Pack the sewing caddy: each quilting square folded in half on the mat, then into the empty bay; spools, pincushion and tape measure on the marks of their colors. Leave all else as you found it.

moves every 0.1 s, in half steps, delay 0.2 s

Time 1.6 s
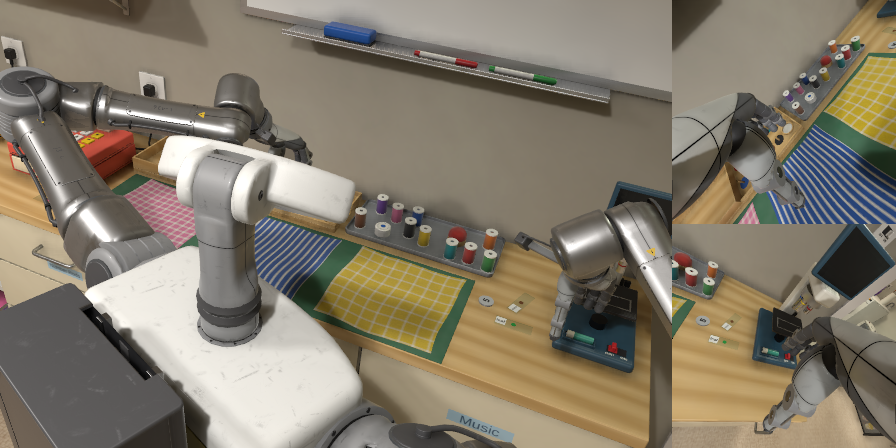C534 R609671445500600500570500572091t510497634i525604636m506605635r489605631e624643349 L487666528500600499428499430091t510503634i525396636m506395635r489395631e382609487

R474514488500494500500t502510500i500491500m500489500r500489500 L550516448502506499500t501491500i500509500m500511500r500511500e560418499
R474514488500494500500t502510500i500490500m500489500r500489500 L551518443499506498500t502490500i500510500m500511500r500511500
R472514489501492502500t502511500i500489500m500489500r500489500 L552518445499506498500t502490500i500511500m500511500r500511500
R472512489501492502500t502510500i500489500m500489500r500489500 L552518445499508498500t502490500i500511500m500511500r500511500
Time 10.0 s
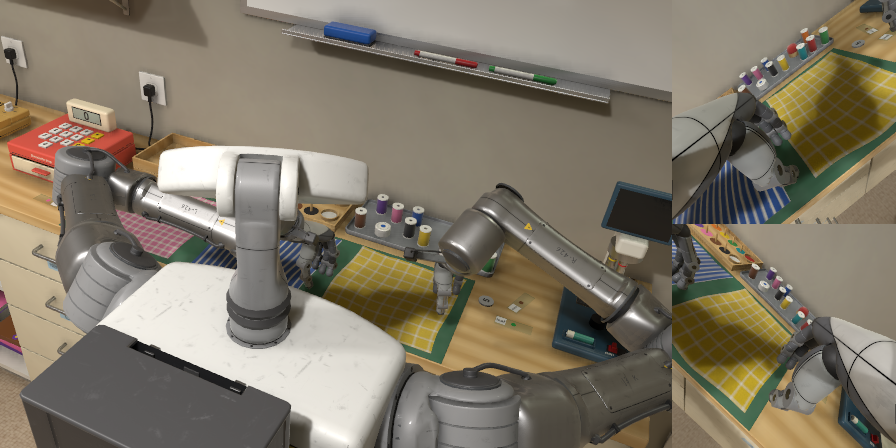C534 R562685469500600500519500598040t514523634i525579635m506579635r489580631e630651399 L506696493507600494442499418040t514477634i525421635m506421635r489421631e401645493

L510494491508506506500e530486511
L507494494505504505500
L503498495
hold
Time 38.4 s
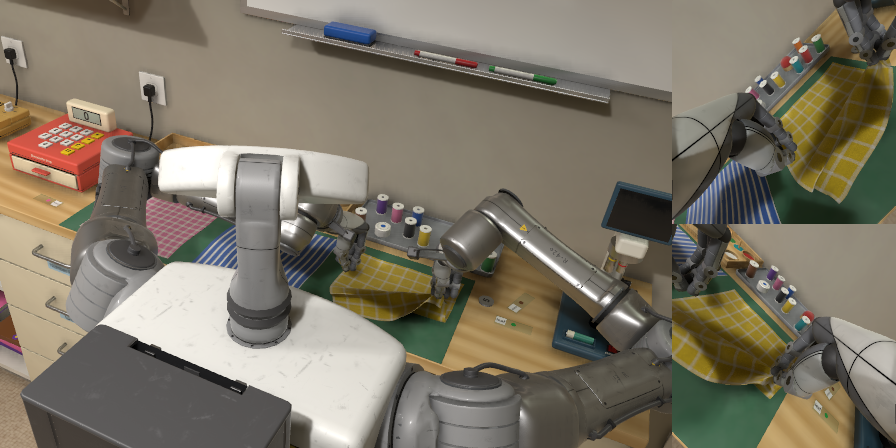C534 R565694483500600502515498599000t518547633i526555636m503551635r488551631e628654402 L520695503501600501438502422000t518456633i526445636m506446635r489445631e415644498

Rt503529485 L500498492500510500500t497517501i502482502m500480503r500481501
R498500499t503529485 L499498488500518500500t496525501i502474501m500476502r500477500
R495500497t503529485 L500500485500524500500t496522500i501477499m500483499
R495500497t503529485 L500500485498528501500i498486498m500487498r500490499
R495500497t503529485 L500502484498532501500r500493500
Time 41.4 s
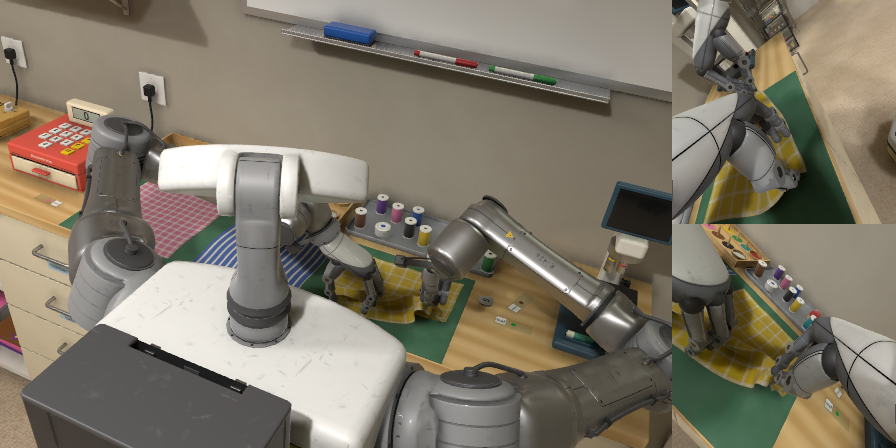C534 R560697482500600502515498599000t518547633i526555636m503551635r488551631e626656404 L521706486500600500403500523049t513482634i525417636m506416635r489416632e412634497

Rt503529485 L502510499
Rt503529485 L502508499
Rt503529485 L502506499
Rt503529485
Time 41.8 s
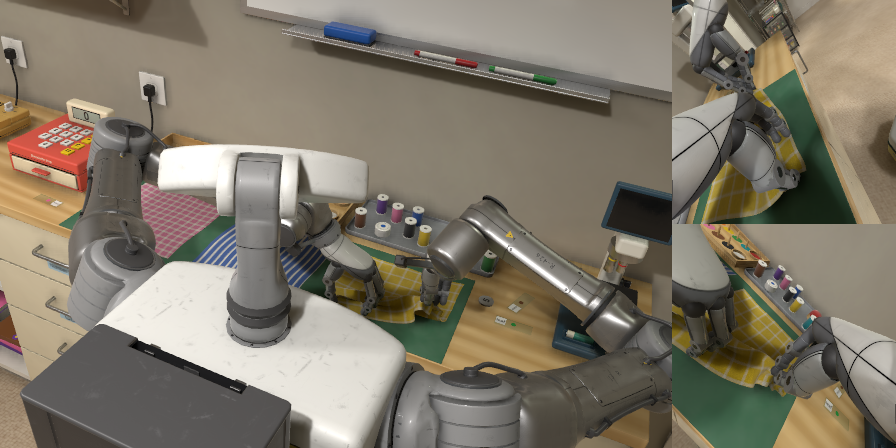C534 R560697482500600502515498599000t518547633i526555636m503551635r488551631e626656404 L522708487500600500403500523049t513482634i525417636m506416635r489416632e412636497

Rt503529485
Rt503529485 Li499498500
R499500498t503529485
Rt503529485 Lt500499500i499501500m500501500r500502500
Rt503529485 Lt501496500i500504500m500504500r500505500
Rt503529485 L502504499r500505500
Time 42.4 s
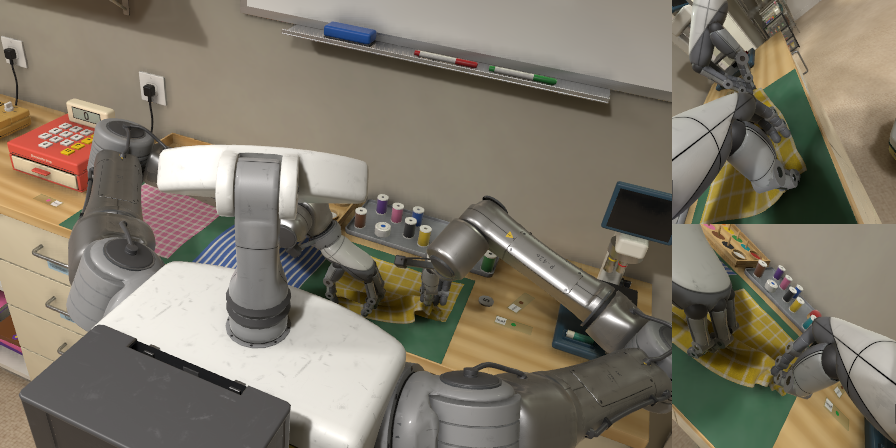C534 R560697481500600502515498599000t518547633i526555636m503551635r488551631e626656404 L522708487501600500403501523049t513482634i525418635m506416635r489416632e412636497

Rt503529485 Lt501496500i500504500m500504500r500506500
Rt503529485 L499504498t501496500i499505500m500504500r500506500
Rt503529485 L499504498m500504500r500506500
Rt503529485 L501504498t501496500i499505500m500504500r500506500
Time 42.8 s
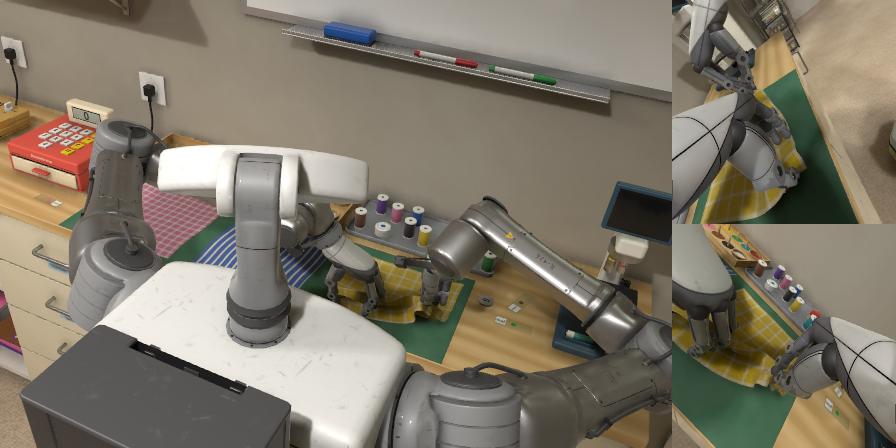C534 R560697481500600502515498599000t518547633i526555636m503551635r488551631e626656404 L523708487501600500403501523041t514479634i525421635m506422635r489424632e413636497

Rt503529485 Lt501496500i500505500m500504500r500506500
Rt503529485 L500506500i500505500m500504500r500506500
Rt503529485 L502506499t501496500i500505500m500504500r500506500
Rt503529485 Lt501496500i500506500m500504500r500506500
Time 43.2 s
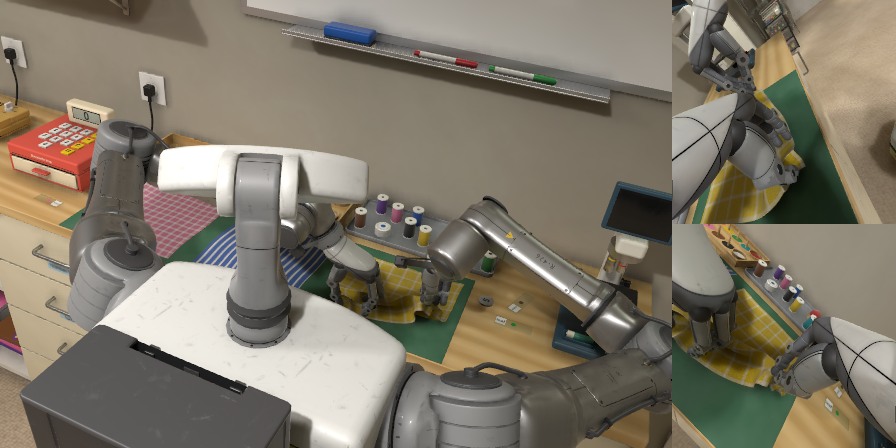C534 R560697481500600502515498599000t518547633i526555636m503551635r488551631e626656404 L523708487501600500403501523035t514475634i525424636m506426635r489431632e414636498

Rt503529485 L499506498t501495500m500504500r500506500
Rt503529485 L499506498t501495500i499501500m500504500r500506500
Rt503529485 L499508498t501496500m501504500r500506500
Rt503529485 L499508498t501495500m501504500r500506500
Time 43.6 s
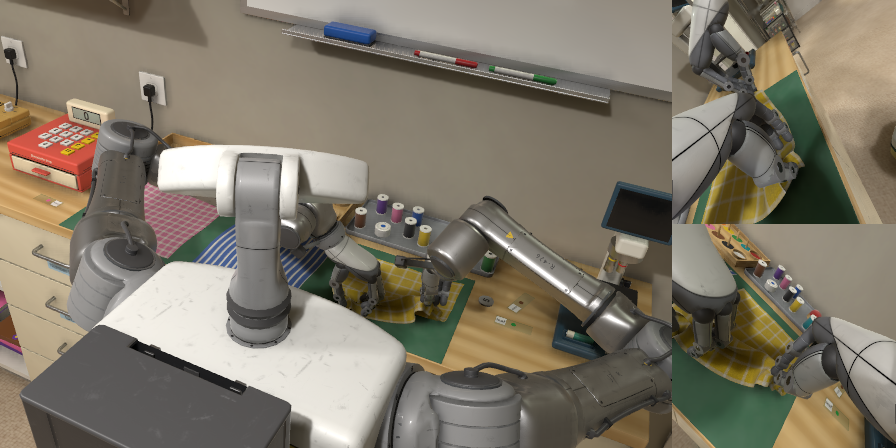C534 R560697481500600502515498599000t518547633i526555636m503551635r488551631e626656404 L524708486501600500403501523027t515472634i525426636m506431635r489438632e414637498

Rt503529485 L502508499t501494500m500504500r500506499
Rt503529485 Lm500504500r500506499
Rt503529485 L504508499t500498500m500504501r500505500
Rt503529485 Lm500504500
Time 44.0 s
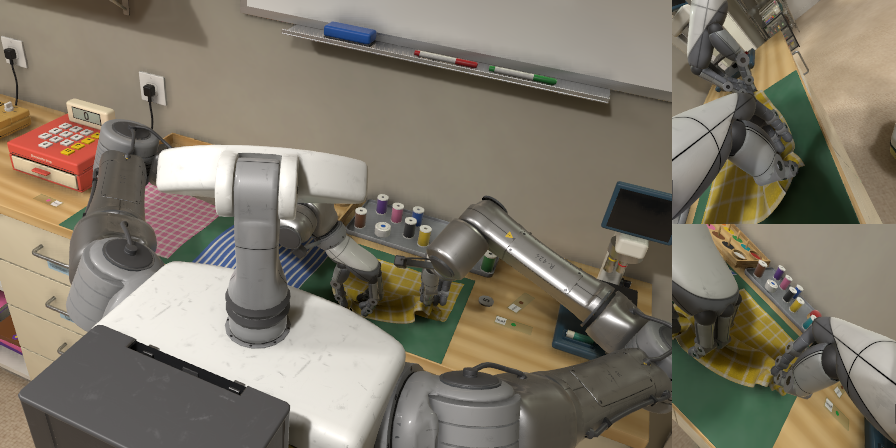C534 R559697481500600502515498599000t518547633i526555636m503551635r488551631e626656404 L524708486500600500403500523024t515471635i525427636m507436635r489447631e415636498

Rt503529485 L504508499m500505500
Rt503529485 L504508499m500506500
Rt503529485 Lt501496499m500505500
Rt503529485 Lm500506500
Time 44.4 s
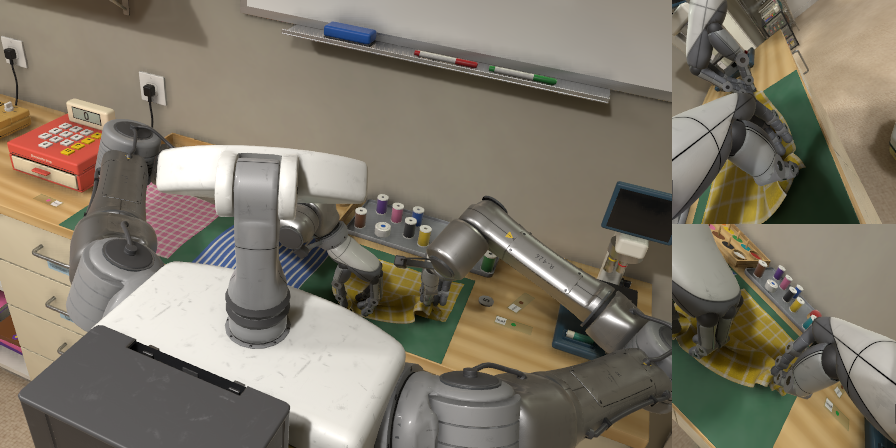C534 R559697481500600502515498599000t518547633i526555636m503551635r488551631e626656404 L525708486499600500403499523023t514474635i524428635m507441636r489449632e416636498

Rt503529485 Lm500506499
Rt503529485 Lt502483497i500506499m499503498r500492500
Rt503529485 Lt503472491i499513496m499506496
Rt503529485 L496508499t505461484i498520493m499509494r500494500
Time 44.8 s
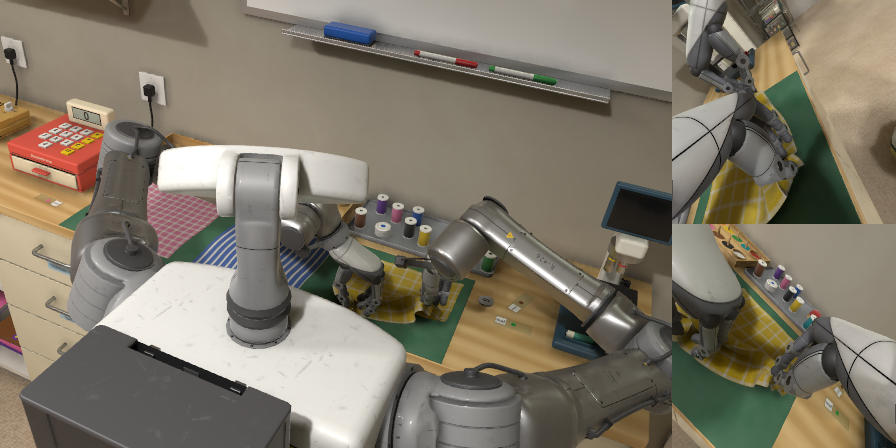C534 R560697481500600502515498599000t518547633i526555636m503551635r488551631e626656404 L526708486500600500403500523018t515471635i524428635m507446635r489448632e416637498

Rt503529485 Lt503472487r500499500
Rt503529485 Lt502478489
Rt503529485 Lt502479490i499510497m499510496
Rt503529485 Lt502479490m499511496r500501500
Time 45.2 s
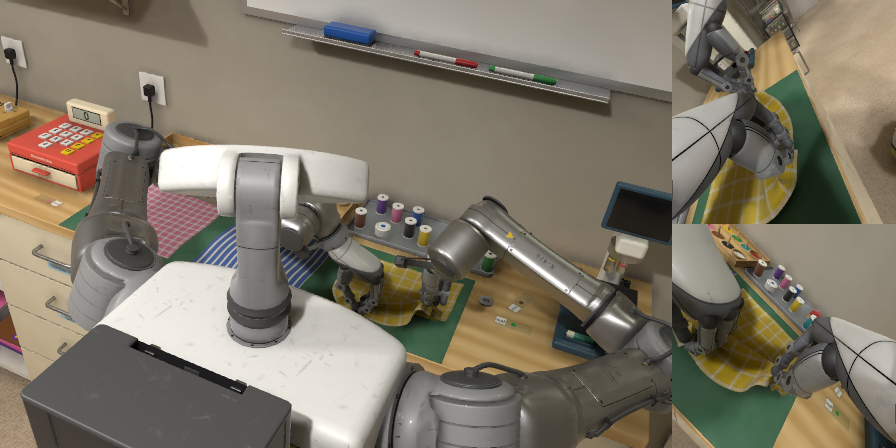C534 R560697482500600502515498599000t518547633i526555636m503551635r488551631e626656404 L525708486500600500403500523000t518452630i523442631m507445634r489442631e416637498

Rt503529485 Lt502479490i499507498r500502500
Rt503529485 Lt502479490i499508497m500512496r500503500
Rt503529485 Lt502479490i499509496
Rt503529485 Lt502479489i499510496m499513495
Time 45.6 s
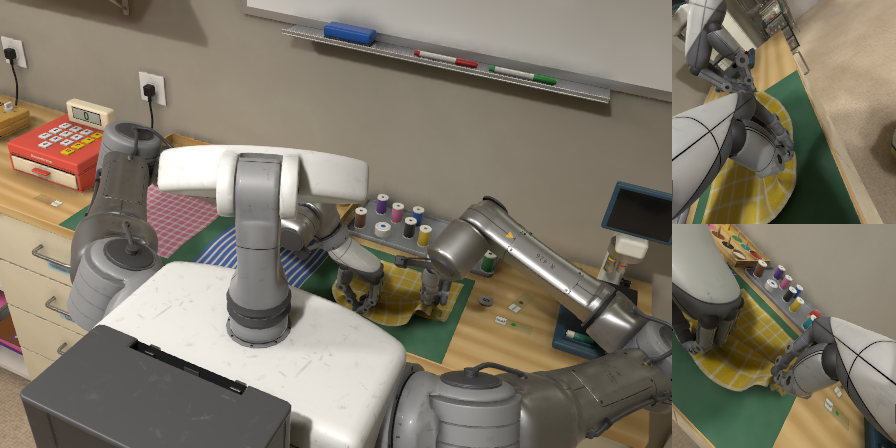C534 R560697481500600502515498599000t518547633i526555636m503551635r488551631e626656404 L525708486500600500403500523000t519451630i524442632m508446635r489445632e416637498

Rt503529485 Lt502477489r500502500
Rt503529485 Lt502476488
Rt503529485 Lt502476488i498509496
Rt503529485 Lt502476488i498510496
Rt503529485 Lt502476488
Rt503529485 Lt502476488
Rt503529485 Lt502476488r500501500
Rt503529485 L498504499t502475488
Rt503529485 L498498499t502475488
Rt503529485 L496490501t502475488m497513494
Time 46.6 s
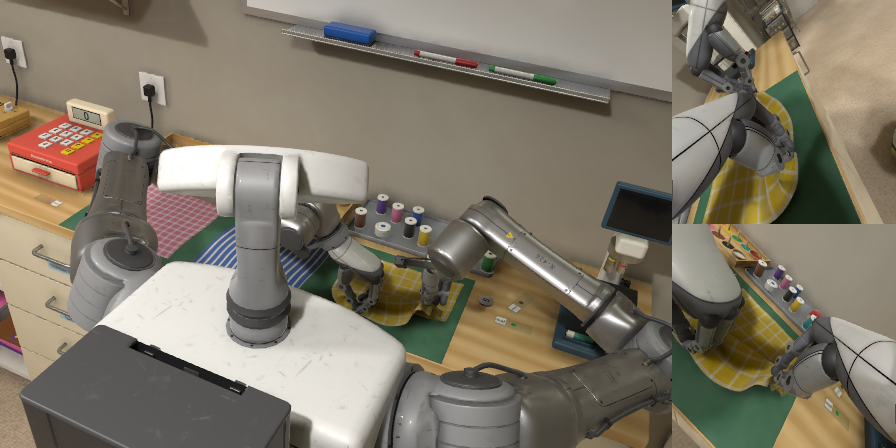C534 R560697481500600502515498599000t518547633i526555636m503551635r488551631e626656404 L525708486500600500403500523000t518452631i524442633m508447636r489447632e416637498

Rt503529485 L497482503t502475487i499512495
Rt503529485 L497476505t503475487r500501500
Rt503529485 L495474505500498500500t503474486
Rt503529485 L494476510500496500500t503474486i497511495
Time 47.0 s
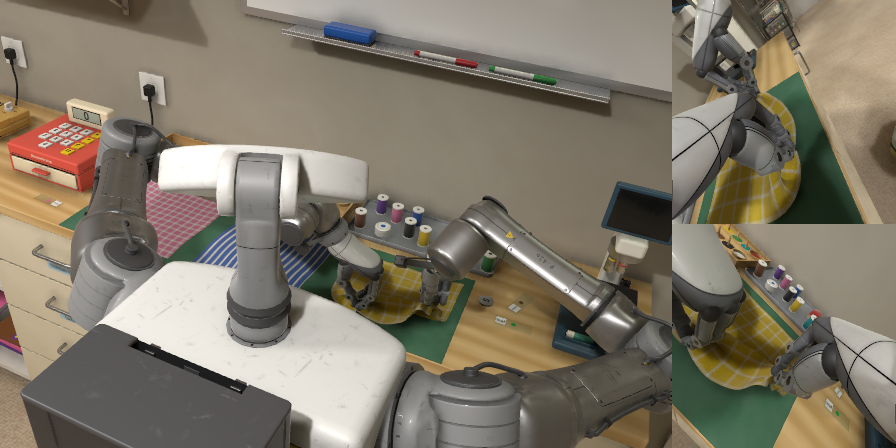C534 R560697482500600502515498599000t518547633i526555636m503551635r488551631e626656404 L525705487500600500403500523000t518452632i525443633m509446636r489448632e415634498

Rt503529485 L493480514500492500500t503474486
Rt503529485 L492484517500490500500t503474486
Rt503529485 L489488515500492500500t503474486
Rt503529485 L491490513500494500500t503474486
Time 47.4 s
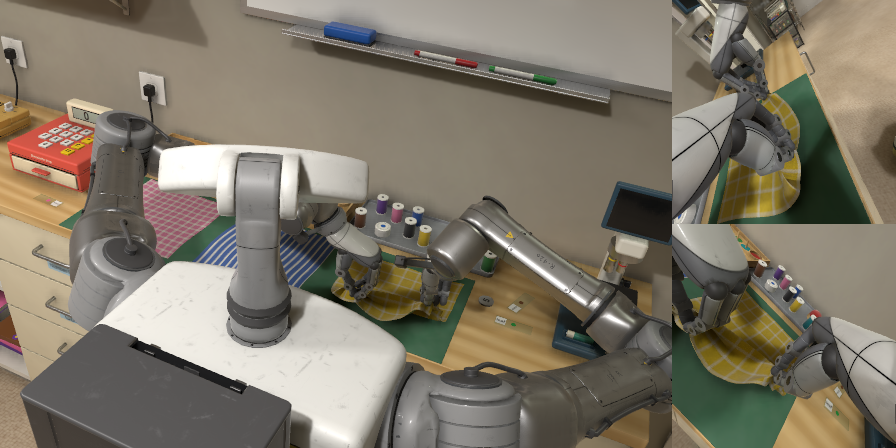C534 R560697482500600502515498599000t518547633i526555636m503551635r488551631e626656404 L524701490500600500402500518000t518452632i524443633m509446636r489449632e413632497

Rt503529485 L494492510502494499500t503474486
Rt503529485 Lt503474486
Rt503529485 Lt503474486
Rt503529485 Lt503474486
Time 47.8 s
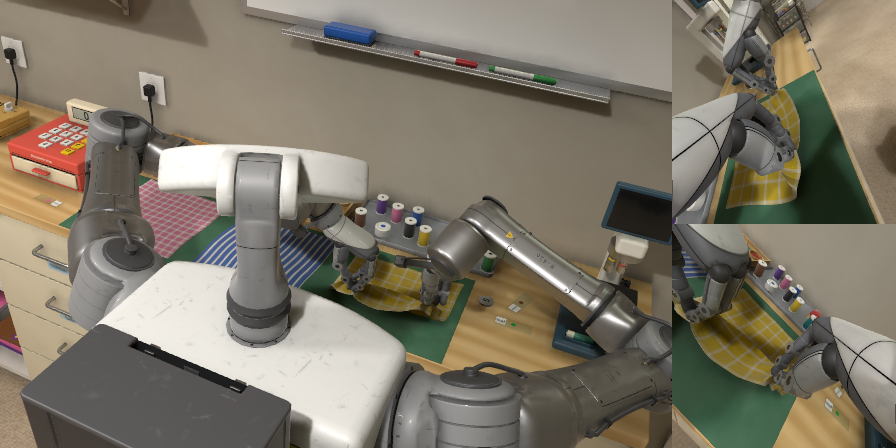C534 R560697482500600502515498599000t518547633i526555636m503551635r488551631e626656404 L522699493500600500401500514000t518452632i524443633m508446636r489449632e411631497

Rt503529485 Lt503474486
Rt503529485 Lt503474486
R502496499t503529485 L498496501t503474486
R504494499t503529485 L497490503t503474486
R504492501t503529485 L494484508500498500500t503474486
R507490502t503529485 L493480512t503474486
R509488504t503529485 L494478516500498500500t503474486
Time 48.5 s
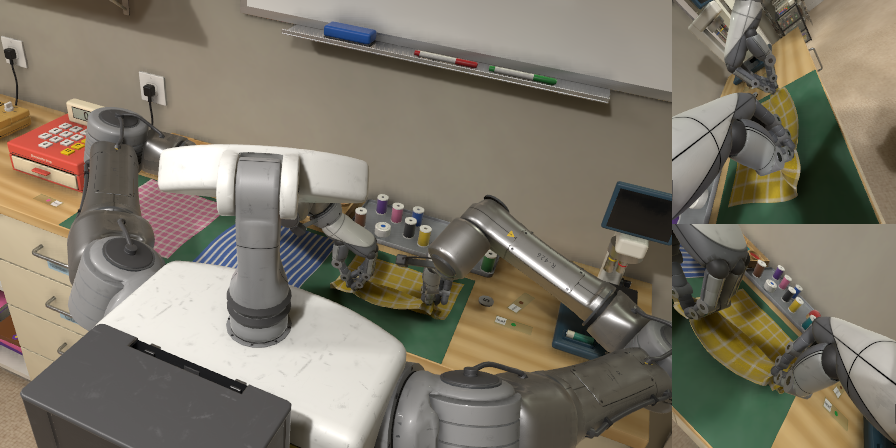C534 R561696482500600502515498599000t518547633i526555636m503551635r488551631e627656404 L521697494500600500401500514000t518452632i524443633m508446636r489449632e411630497

R510488506t503529485 L494478518500496500500t503474486
R510488508t503529485 L495480520t503474487
R511488510t503529485 L495482522500496500500t503474487
R513490509t503529485 L496484526t503474487
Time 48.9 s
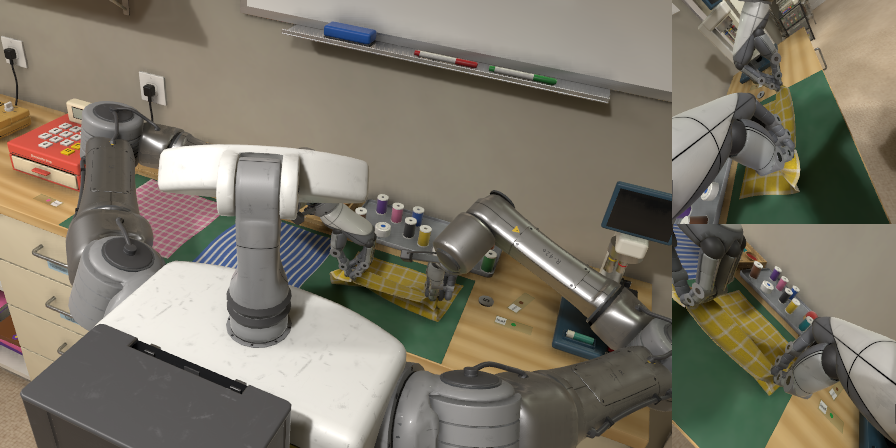C534 R562694483500600502515498599000t518547633i526555636m503551635r488551631e627654404 L521694498500600500401500512000t518452632i524443633m509446637r489449632e409627496

R513490511t503529485 L497486528501496502500t503474486
R513492511t503529485e499504502 L499488527501494502500t503474486e509488502
R515494511t503529485i493478490 L499490527502494501500t503474486
R513496509t503529485 L501492527502494501500t503474486m496516491
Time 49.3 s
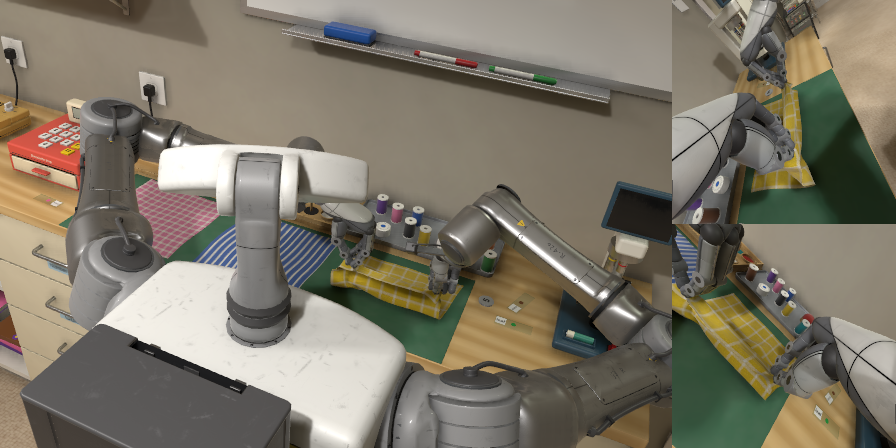C534 R564692486500600502515498599000t518547633i527556636m503551635r488551631e627654404 L521691503500600499400500509000t519451632i525442633m509443638r489449632e410625496

R511494510499500498500t503529485 L501494527t503474486
R510496508t503529485 L499496521501496502500t502476487i497513494
R509498504t503529485 L500498515t502476487
Rt503529485 Lt502476487
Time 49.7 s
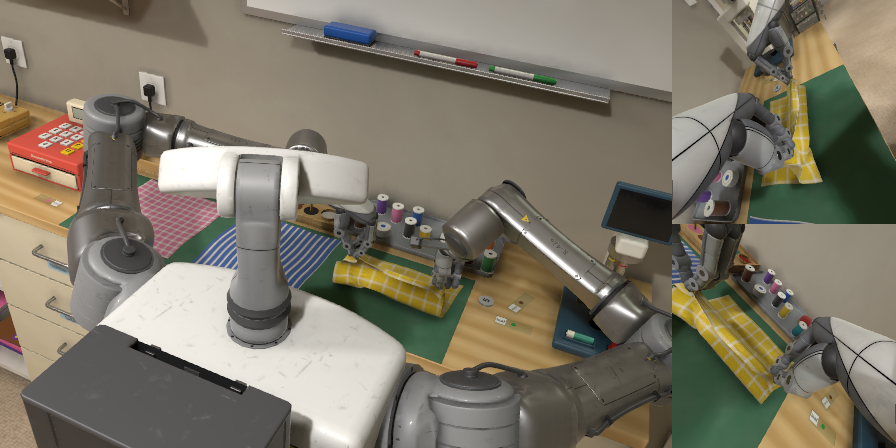C534 R566691489500600502515498599000t518547633i527556636m503551635r488551631e627653405 L522689508500600499400500507000t519449631i525441634m510441639r489449632e411624496

R505500497t503529484 Lt502476487i498514494
Rt503529484 L494500502t502476487
Rt503529484 Lt502476487
R503500497t503529485 Lt502477487
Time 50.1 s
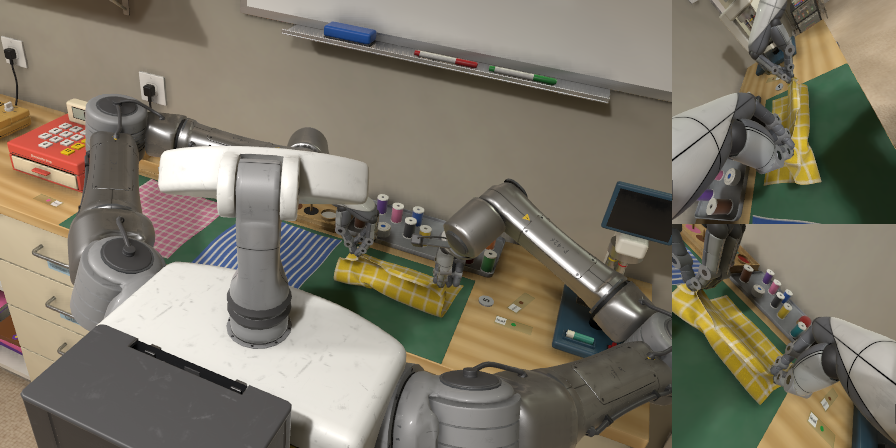C534 R566691489500600502515498599000t518547633i527556636m503551635r488551631e627653405 L522689509500600500400500506000t519449631i525441634m510441639r489449632e412624497

Rt503529485 Lt502477487
Rt503529485 Lt502477487
Rt503530484 Lt502477487
Rt503530484 Lt502477487
Rt503530484 Lt502477487
R504500499t503529484 L499500502t502477487
R505502503t503529484 L502500506t502477487
R506504509t503529485 L505502511t502477487
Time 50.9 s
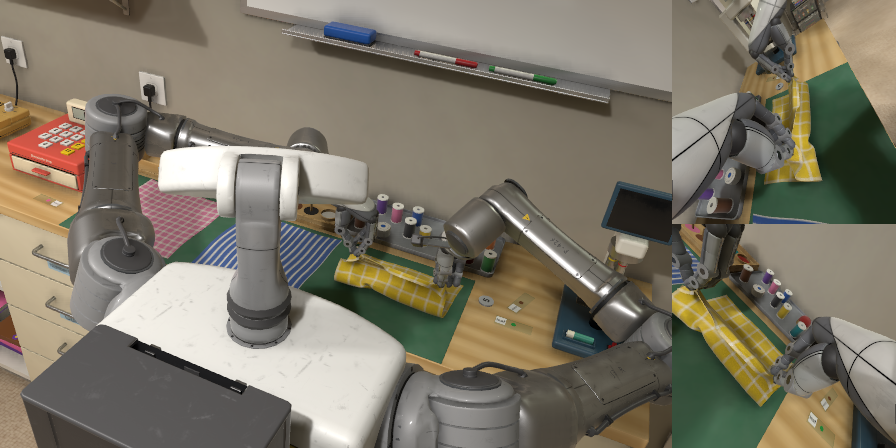C534 R566691490500600502515498599000t518547633i527556636m503551635r488551631e627653405 L522690509500600500400500506000t519449631i525441634m510441639r489449632e412624497

R508504516t503530485 L510504514t502477487
R509506520t503529485 L513506517t502477487
R512508522t503529484 L514506521t502477487
R510508522t503530484 L514508523t502477487
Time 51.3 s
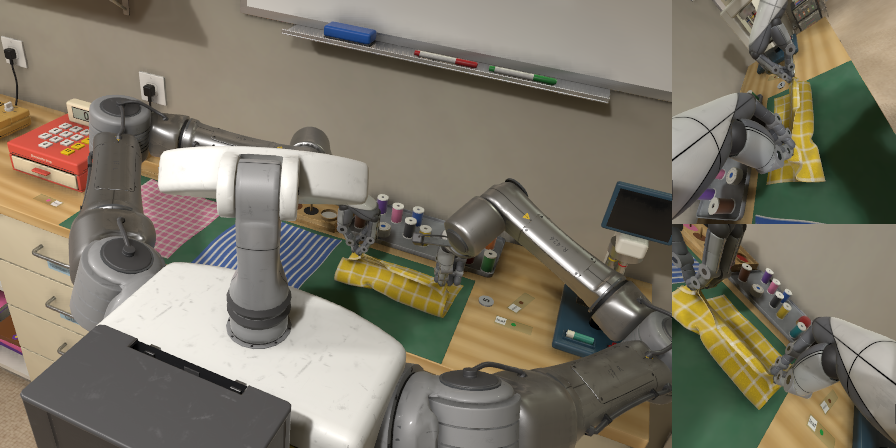C534 R568692493500600502515498599000t518547633i526556636m503551635r488551631e626653406 L524690512500600500400500506000t519449631i525441634m510441639r489449632e415625497

R510510522t503530484 L514510521t502477487
R509510520t503529484 L514512521t502477487
R509512518t503529484 L514514521t502477487
R509512518t503529484 L511514520t502477487
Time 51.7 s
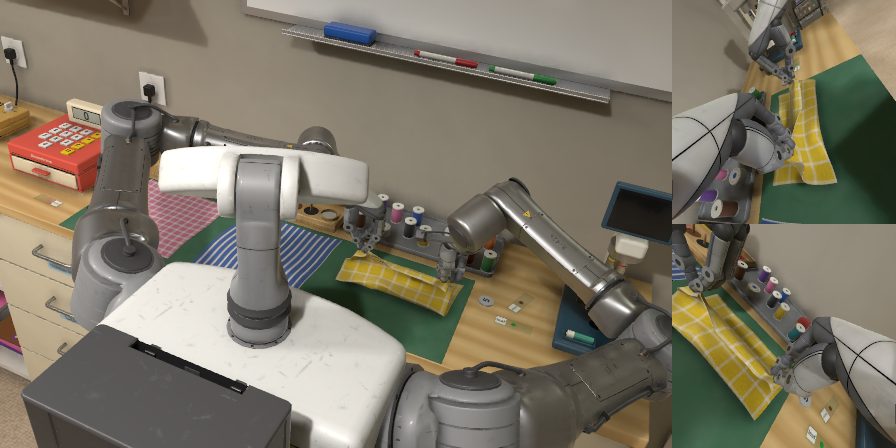C534 R570695498500600501515499599000t518547633i526556636m503551635r488551631e625654408 L527692517500600500400500506000t519449631i525441634m510441639r489449632e419628499

R507512519t503529484 L509514520t502477487
R506512517t503529484 L509516520t502477487e524508504
R506514515t503529484 L507518519t502477487e519512503
R505516513t503529484 L506518517t502477487e522518505
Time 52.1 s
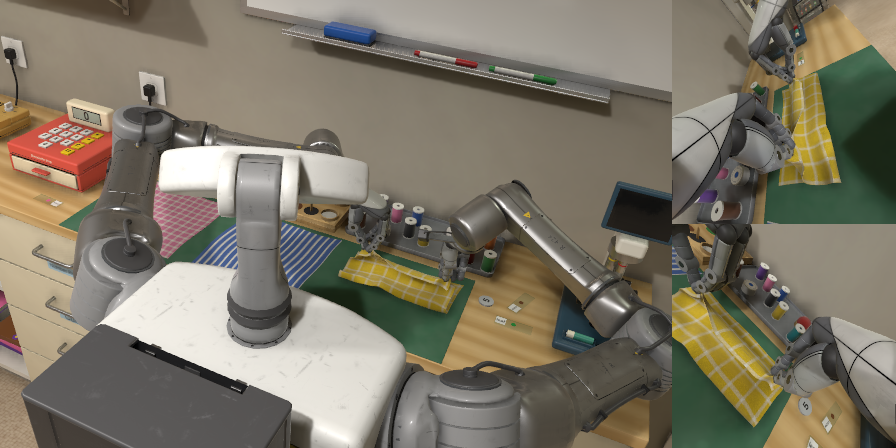C534 R572698502500600501515499599000t518547633i526556636m503551635r488551631e623656409 L530696522500600500400500506000t519449631i525441633m510441639r489449632e423630500

R505518511t503529484 L506522515t502477487e519518503
R504520509t503529485i493478490 L505522511t502477487
R503518505t503529485 L504522509t502477487
R503514503t503529484 L503518505t502477487
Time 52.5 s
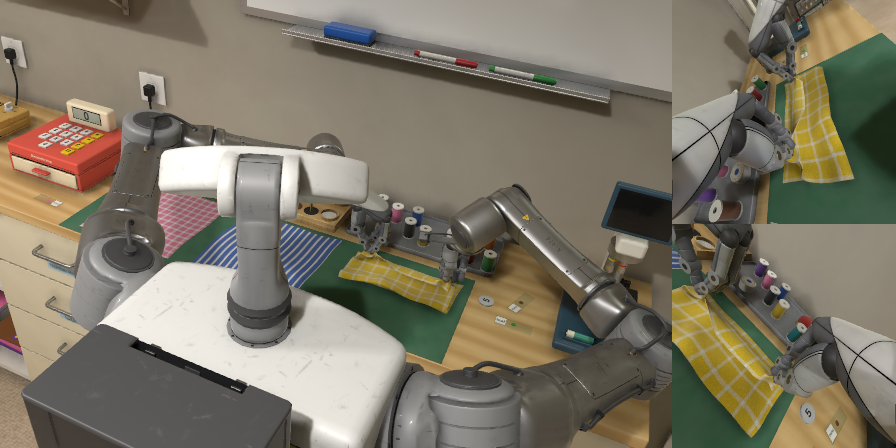C534 R573702505500600501515499599000t518547633i526556636m503551635r488551631e622658410 L532701526499600500400500506000t519449631i525441633m510441639r489449632e426633500

R501510502t503530484m502490494 L501514504t502477487
R500506500t503530484 L500508500t502477487
Rt503530484 Lt502477487
Rt503530484m503490495 Lt502477487
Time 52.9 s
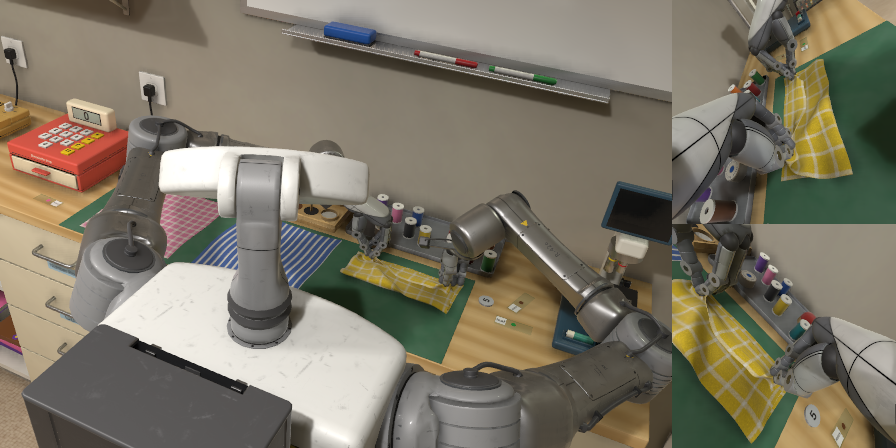C534 R574705507500600501515498599000t518547633i527554636m503551635r488550631e622659410 L532705528500600500400500506000t519449631i525441633m510441639r489449632e427635500

Rt503530484 Lt502477487
Rt503530484 Lt502477487
R499496496t503530484 L498498499t502477487
R497492495498500501500t503530484 L497492495498500501500t502477487
R496486493495500503500t503530484i492479490 L496486491494500502500t502477487
R495482489491502504500t503530484 L495480489493502504500t502477487
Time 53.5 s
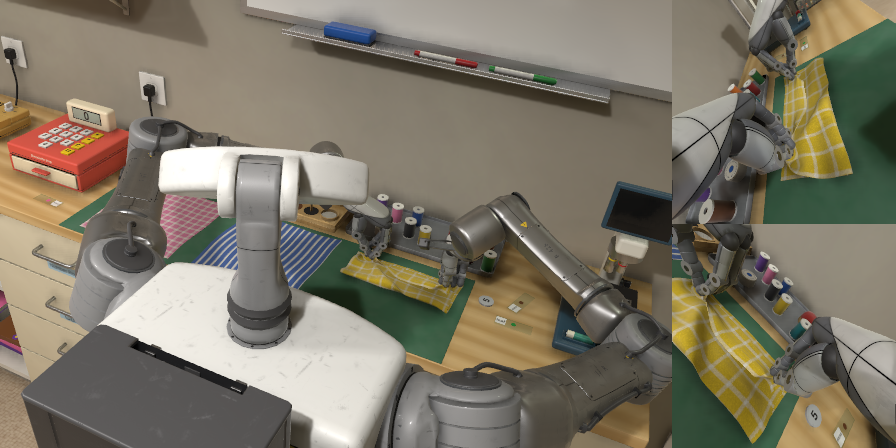C534 R574705506500600501515499599000t518547633i527554636m503551635r488550631e622659410 L532705528500600500400500506000t519449631i525441633m510441639r489449632e427635500

R494480485487504505500t503530484 L494474485491502504500t502477487
R494480483485504506500t503530484 L493472481487502505500t502477487
R494478483485502506500t503530484 L491472480485502506500t502477487
R491478482485502504500t503530484 L491472480485502506500t502477487
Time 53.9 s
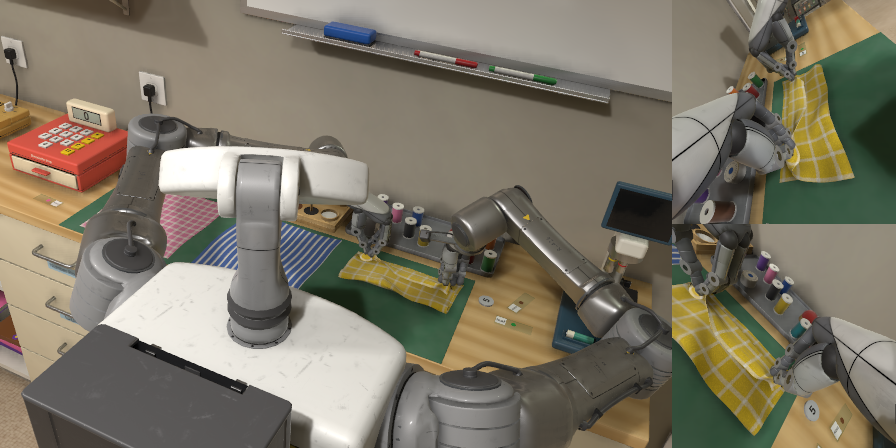C534 R572701504497600494517507598000t518547633i527554636m503551635r488550631e622656412 L531701525497600494400498507000t519449631i525441633m510441639r489449632e427633500

R491480482483504505500t503530484 L491474480484502508500t502477487
R491482480481504507500t503530484e488500516 L490476478482502509500t502477487
R491484480479504507500t503530484e488500516 L492480477479502507500t502477487
R492486477477504508500t503530484 L492482475479504507500t502477487
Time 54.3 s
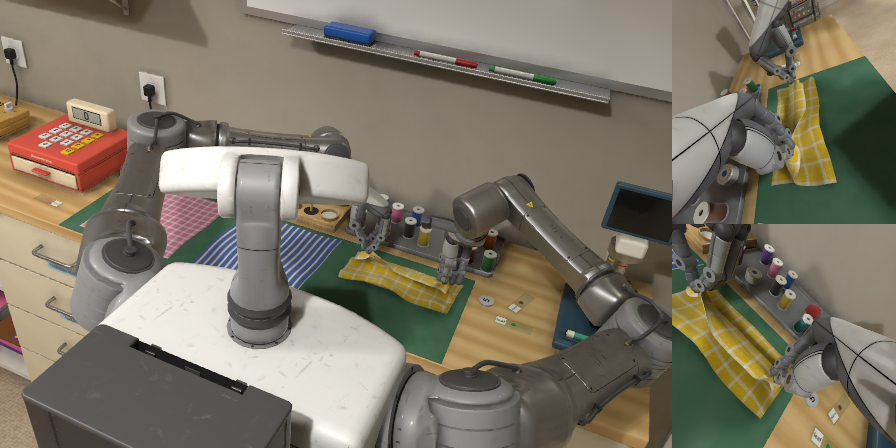C534 R570697499491598481519521596000t518548633i527555636m503551635r488550631e620654414 L529695520491598480401493509000t519449631i525441633m510441639r489449632e429631500

R490486478477504508500t503529484 L489484474477504508500t502477488
R490488478477504508500t503529485 L487484474476504510500t502477488
R490490478477504508500t503529485 L487486474476502510500t502477488
R490490478477504508500t503529485 L489488474475502508500t502477487
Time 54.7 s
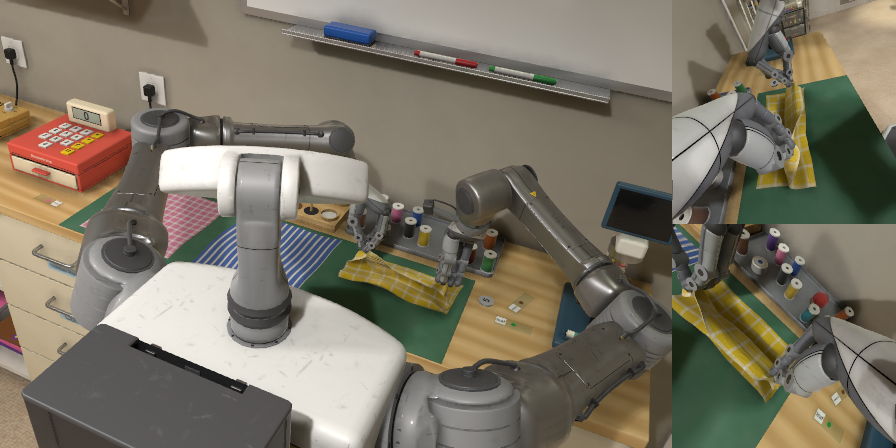C534 R568695495486593467520535591000t518548633i527555636m503551635r488550631e619652417 L527692515486593467401490513000t519449631i525441634m510441639r489449632e431631501

R490492478479504506500t503529485 L490492476475504508500t502477487e528506503
R493494479479504506500t503529484 L492494477477504508500t502477487
R493496481483502506500t503529484 L493494479482502509500t502477488
R495496487487502505500t503529484 L494496483485502506500t502477488
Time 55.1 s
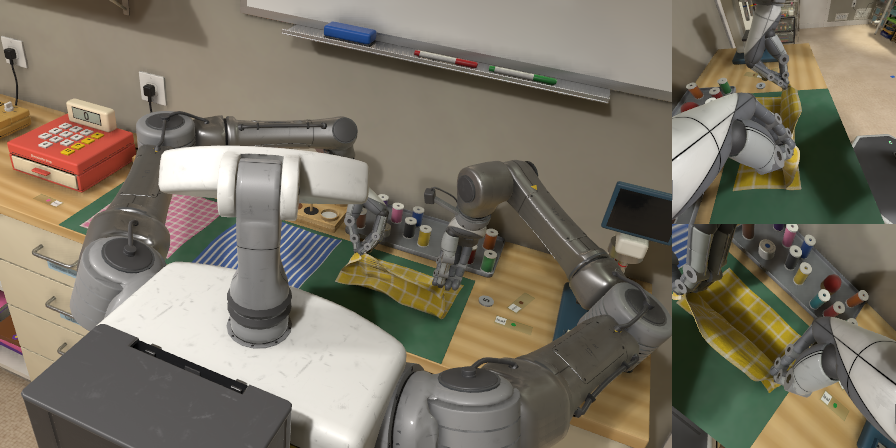C534 R566693489479585451520552583000t518549633i527555636m503551635r488550631e617652419 L524689509479584450403486518000t519449631i525441634m510441639r489449632e434632501

R496496491t503529484 L496496491490502503500t502477488
R499498496496500501500t503529484 L497498495t502477488
Rt503529484 L499498496499500502500t502477487
R499498498t503529484 Lt502477487
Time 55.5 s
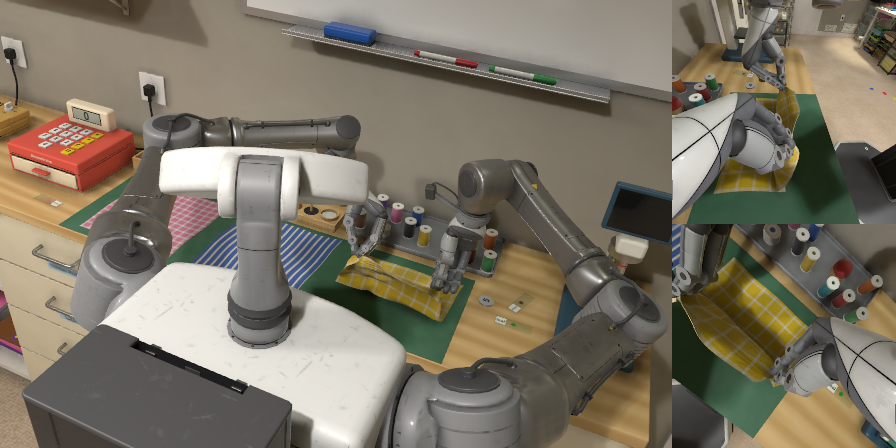C534 R565692487476581447519558579000t518549633i527555636m503551635r488550631e616652420 L523688506476579444403485520000t519449631i525441634m510441639r489449632e435633501

Rt503529484 L499498498500500500500t502477487
Rt503529484 Lt502477488
Rt503529484 Lt502477488
Rt503529484 Lt502477488
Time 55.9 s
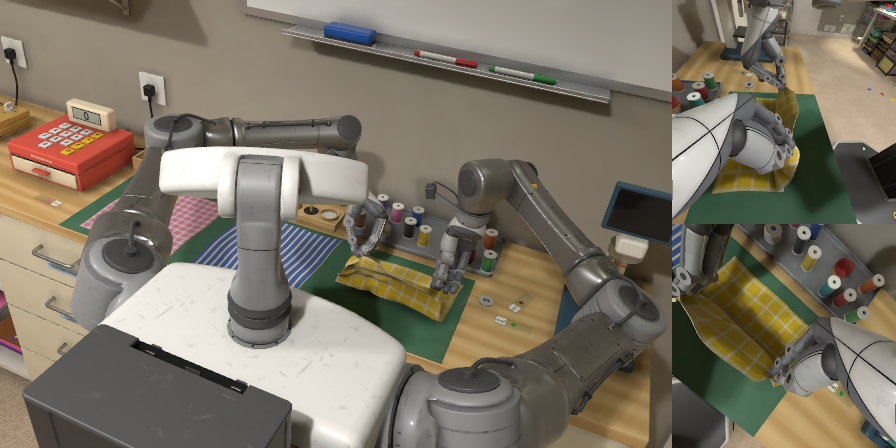C534 R565692487476581446519558579000t518549633i527555636m503551635r488550631e616652420 L523688506475579443403484520000t519449631i525441634m510441639r489449632e435633501

Rt503529484 Lt502477487
Rt503529484 Lt502477487
R500500500t503529484 L500498500t502477487
R501500504t503529484 L502500506t502477488
R504502507499502498500t503529484 L505502511t502477488
R507502513t503529484 L508504516498500501500t502477488
R508504516498502499500t503529485 L509506520t502477487
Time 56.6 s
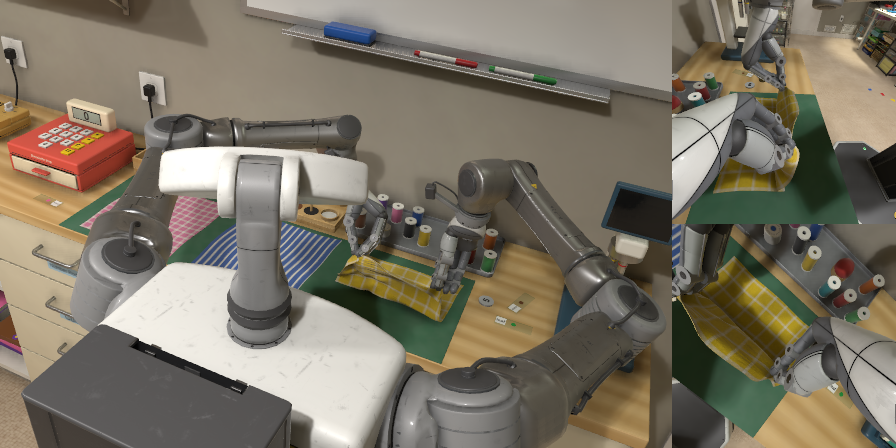C534 R565692488476581446519558579000t518549633i527555636m503551635r488550631e615652421 L524689507476579443403484520000t519449631i525441634m510441639r489449632e437634501

R507508519t503529485 L509508520t502477487
R506510517498502499500t503529484 L510510522499500502500t502477487
R508508516498502499500t503529484 L510512522t502477488
R509510518498502501500t503529484 L510512522498500501500t502477488
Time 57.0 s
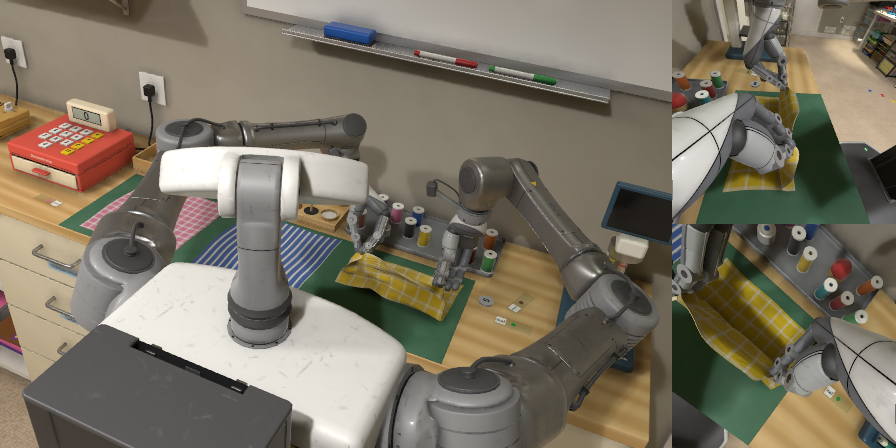C534 R567694492476580445521560577000t518549633i527555636m503551635r488550631e613651424 L526691513475577442403484520000t519448631i525441634m510441639r489449632e443636501

R509512518498502501500t503529484 L507514521498500501500t502477488
R508512516498502501500t503529484 L507516519t502477487
R506514515498502499500t503529484 L509516518499500502500t502477487
R505514513498502499500t503529484 L508516516t502477487
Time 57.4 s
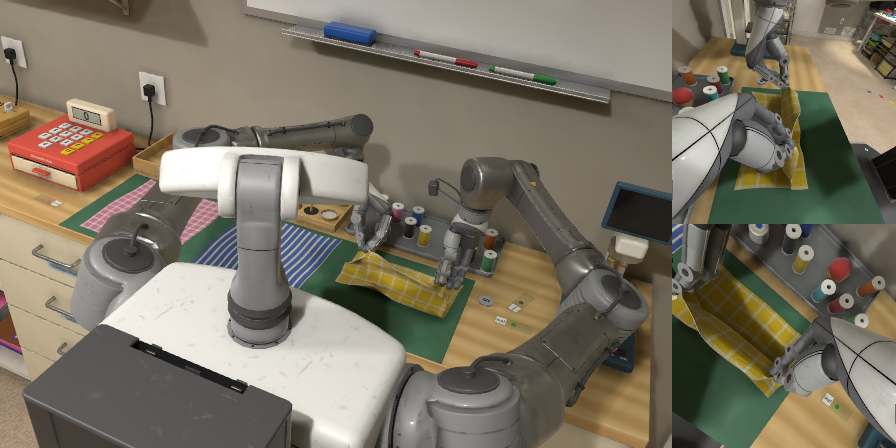C534 R569697497475578443522562575000t518549633i527555636m503551635r488550631e610651426 L528694518475576441403483520000t519448631i525441634m510441639r489449632e451640500

R505514513498500501500t503529484 L508518514498500501500t502477488
R504512509498500501500t503529484 L505516511498500501500t502477488
R503510505t503529484 L502512506t502477488
R501506504t503529484 L501506502499500502500t502477487
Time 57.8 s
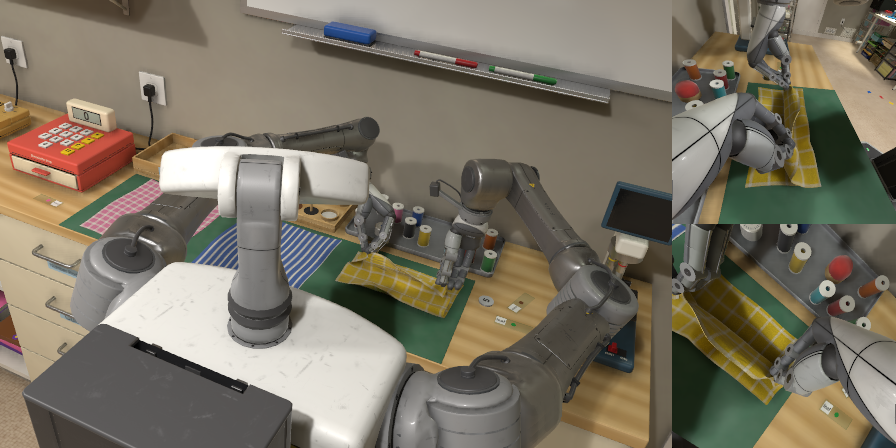C534 R571700500474577442522563574000t518549633i527555636m503551635r488550631e607652429 L530698521474575439404483520000t519448631i525441634m510441639r489449632e459643498

Rt503529484 Lt502477487
R499498498t503529484 Lt502477487
Rt503529484 L497498495502502499500t502477488
Rt503529484 Lt502477488
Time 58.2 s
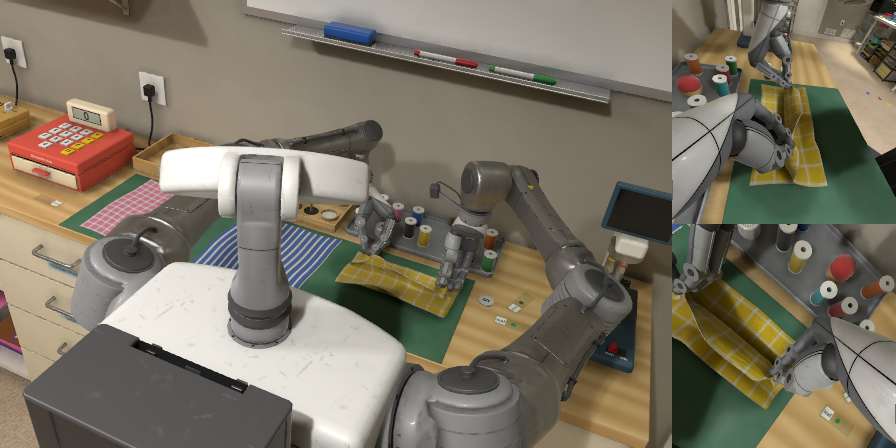C534 R571701501475577441522564574000t518549633i527555636m503551635r488550631e607652429 L530699523473574438404482520000t519448631i525441634m510441639r489449632e462643497

Rt503529484 Lt502477488
Rt503529484 Lt502477487
R499498496498500501500t503529484 Lt502477487
Rt503529484 Lt502477487
Rt503529484 L497496495t502477487
